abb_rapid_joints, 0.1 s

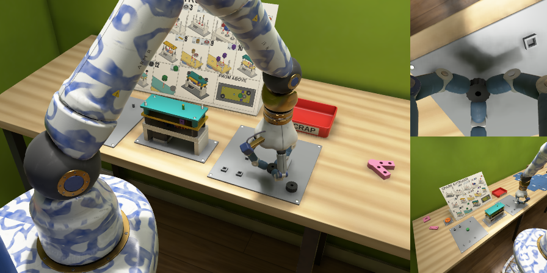R joints 42 33 2 112 -2 34 -67, 393 -277 26, 1 -1 -100, 87 48 1, 20, tips 0 -19 132, 16 9 132, -15 8 131. Torso joints 503. Base. Camera -343 -363 694, 75 25 -62, 31 -95 -1
MoveAbsJ [41.8,33.0,2.5,112.0,-2.0,34.2,-67.1], vmax, fine, tool0;
g_MoveTo 19.9;
Set_thumb [0.0,-18.7,131.9];
Set_index [15.6,8.7,131.6];
Set_middle [-15.0,8.5,131.5];
Set_torso [503.2];
Set_base [0.0,0.0,0.0];

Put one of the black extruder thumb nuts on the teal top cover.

MoveAbsJ [41.9,28.7,7.4,113.5,-5.8,37.2,-77.8], vmax, fine, tool0;
g_MoveTo 5.2;
Set_thumb [0.0,-13.0,129.0];
Set_index [7.8,4.3,126.8];
Set_middle [-7.1,4.2,126.7];
Set_base [0.2,0.0,0.0];
